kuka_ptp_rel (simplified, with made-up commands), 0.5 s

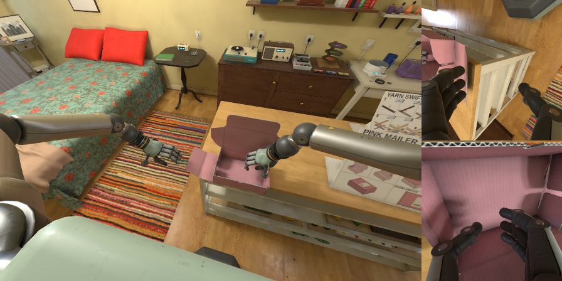R joints 83 33 -107 93 -48 -3 59, 563 -73 885, 13 34 -93, -1 94 34, 28, tips 0 -25 145, 23 21 147, 0 21 146, -23 22 146. L joints 83 68 -118 90 -34 32 34, 492 322 879, 8 -64 -76, -9 76 -65, 88, tips 0 54 145, 23 -51 147, 0 -51 147, -23 -51 146. Torso joints 808. Base. Head 15 49. Camera 127 21 1533, 63 17 -76, 26 -97 0

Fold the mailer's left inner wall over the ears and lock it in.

R: PTP_REL {A1 -4.32, A2 -2.45, A3 -1.67, A4 -5.53, A5 4.09, A6 -0.21, A7 -3.22}
R: GRIP(27.6)
R: SET_thumb({thumb_x 0.0, thumb_y 1.0, thumb_z -0.1})
L: PTP_REL {A1 -15.86, A2 -5.77, A3 2.97, A4 -14.07, A5 16.02, A6 13.22, A7 -0.07}
L: GRIP(87.7)
L: SET_thumb({thumb_x 0.0, thumb_y -1.1, thumb_z 0.0})
L: SET_index({index_x 0.0, index_y -1.3, index_z 0.0})
L: SET_middle({middle_x 0.0, middle_y -1.3, middle_z 0.0})
L: SET_ring({ring_x 0.0, ring_y -1.2, ring_z 0.0})
SET_base({forward 0.1, left -0.1, turn_left -0.06})
